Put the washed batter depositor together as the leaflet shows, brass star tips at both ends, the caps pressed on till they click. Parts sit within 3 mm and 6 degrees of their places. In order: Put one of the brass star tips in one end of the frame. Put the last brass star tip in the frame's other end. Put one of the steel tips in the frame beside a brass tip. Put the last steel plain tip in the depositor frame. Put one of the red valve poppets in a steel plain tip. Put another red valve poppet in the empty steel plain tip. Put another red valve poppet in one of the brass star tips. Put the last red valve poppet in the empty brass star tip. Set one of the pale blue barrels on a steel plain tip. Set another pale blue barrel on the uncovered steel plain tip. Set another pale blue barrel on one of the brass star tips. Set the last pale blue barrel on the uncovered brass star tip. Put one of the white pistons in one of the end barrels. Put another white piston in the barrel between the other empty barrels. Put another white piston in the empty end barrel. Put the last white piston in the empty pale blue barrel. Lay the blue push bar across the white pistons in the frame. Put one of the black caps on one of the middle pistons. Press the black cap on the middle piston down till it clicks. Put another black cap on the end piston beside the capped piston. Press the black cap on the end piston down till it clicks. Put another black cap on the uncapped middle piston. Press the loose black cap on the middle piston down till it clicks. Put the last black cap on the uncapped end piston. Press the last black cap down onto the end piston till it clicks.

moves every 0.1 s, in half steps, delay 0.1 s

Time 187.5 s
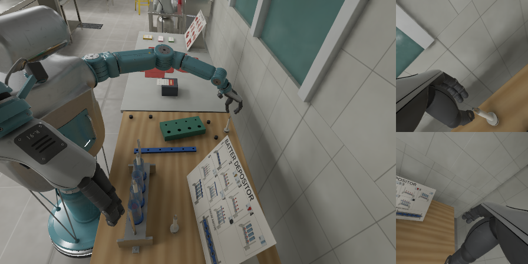C543 R463577292500600500591500460096t515488623i521606624m504606625e398584286 L564673481501600500401501489027t515474624i523432625m506432625e469612492

L499544498
L500548500
L500552500
L500550500t500497500i500502500m500503500
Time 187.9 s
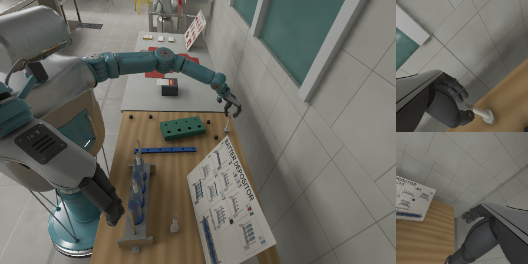C543 R464577292500600500591500460096t515488623i521606624m504606625e398584286 L564681481500600500401500489027t515474624i523432625m506432625e470616490

L500538500t500495500i500504500m500505500
L500520500m500505500
L500508500t500496500i500504500m500505500
L500502500t500496500i500504500m500505500
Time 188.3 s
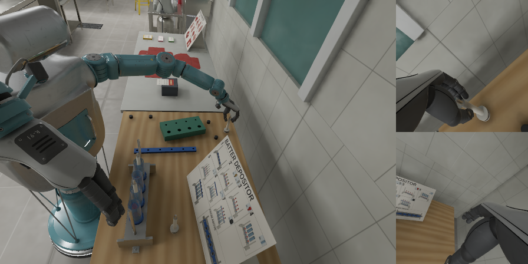C543 R464577292500600500591500460096t515488623i521606624m504606625e398584286 L564689481500600500401500489020t515470624i523435625m506436625e471620488

Lt500496500i500504500m500505500
Lt500496500i500505500m500505500
Lt500496500i500505500m500506500
Lt500498500i500505500m500501500
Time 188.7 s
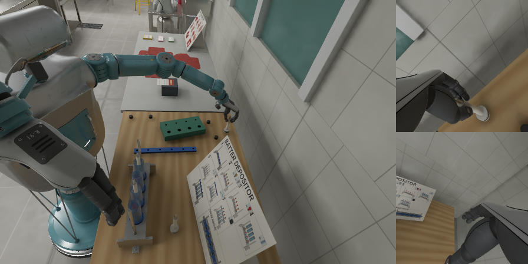C543 R463577292500600500591500460096t515488623i521606624m504606625e398584286 L564690481500600500401500489011t515466624i523440625m506441626e471620488

Lt500501500i500505500
L500498500t500497499i500501500m500503499
L500488500t500493498i500501499m500505498
L500478500t501491498
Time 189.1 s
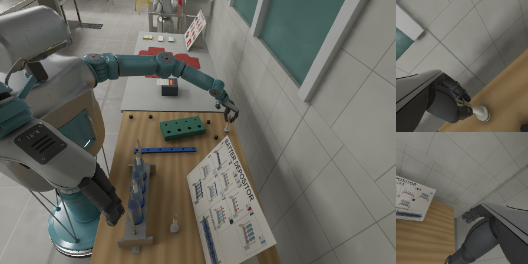C543 R463577292500600500591500460096t515488623i521606624m504606625e398584286 L564689481500600500401500489009t515467625i524444626m506443626e471620488

L500468500i499502498
L500468500t500492498i499503499m500504498
L500478500i499504499m499505498
hold
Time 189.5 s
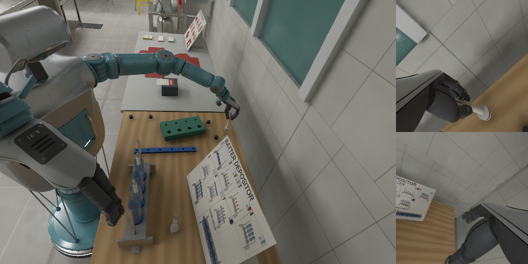C543 R463577292500600500591500460096t515488623i521606624m504606625e398584286 L564684481500600500401500489007t516465625i524443625m507444626e470617490

hold
hold
L491488484e496482507
L480476464500502500500
